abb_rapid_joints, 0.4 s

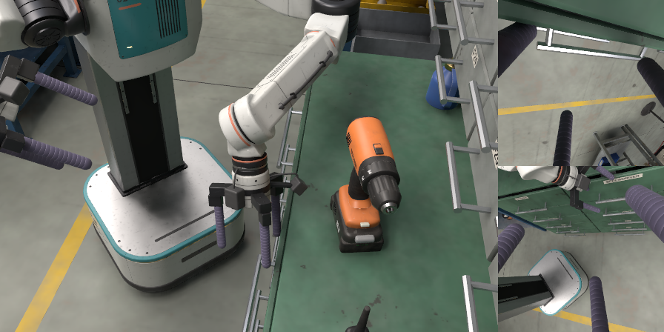R joints 152 74 47 95 -8 -87 136, 583 -332 418, 26 73 -63, 96 -15 23, 116. L joints 91 14 86 82 51 82 122, 706 -96 120, 37 -18 -91, 88 -24 41, 115. Torso joints 601. Camera 1169 -428 919, -58 40 -71, 56 83 0
T_ROB_R: MoveAbsJ [152.1,73.6,46.9,95.2,-8.2,-87.4,136.0], vmax, fine, tool0;
T_ROB_R: g_MoveTo 116.0;
T_ROB_L: MoveAbsJ [91.4,14.1,86.4,82.4,50.8,81.9,122.3], vmax, fine, tool0;
T_ROB_L: g_MoveTo 115.5;
Set_torso [601.4];

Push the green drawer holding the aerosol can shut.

T_ROB_R: MoveAbsJ [152.1,73.7,46.9,95.2,-8.2,-87.5,136.1], vmax, fine, tool0;
T_ROB_L: MoveAbsJ [93.0,11.7,86.4,85.3,49.7,84.5,126.4], vmax, fine, tool0;
T_ROB_L: g_MoveTo 115.8;
